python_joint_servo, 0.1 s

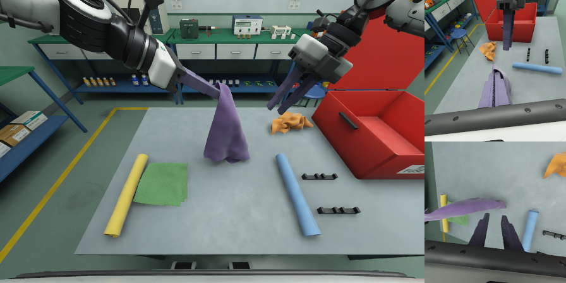R joints 110 48 -97 84 -59 86 40, 510 -195 1050, 1 39 -92, -5 -92 -39, 30. L joints 149 25 -146 109 17 21 -73, 497 -6 1108, 32 -73 -60, -93 -38 -3, 2. Torso joints 332. Base. Head 0 48. Camera 149 0 1299, 67 0 -74, 0 -100 0
right.servo_j([1.928, 0.830, -1.688, 1.463, -1.030, 1.494, 0.704])
right.gripper.move(0.030)
left.servo_j([2.601, 0.438, -2.554, 1.910, 0.297, 0.364, -1.275])
left.gripper.move(0.002)
torso.move(0.332)
base.move(0.000, 0.000, 0.000)
head.move(-0.002, 0.839)

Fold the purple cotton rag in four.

right.servo_j([1.888, 0.876, -1.653, 1.476, -1.004, 1.464, 0.553])
left.servo_j([2.660, 0.373, -2.558, 1.814, 0.180, 0.520, -1.100])
left.gripper.move(0.000)
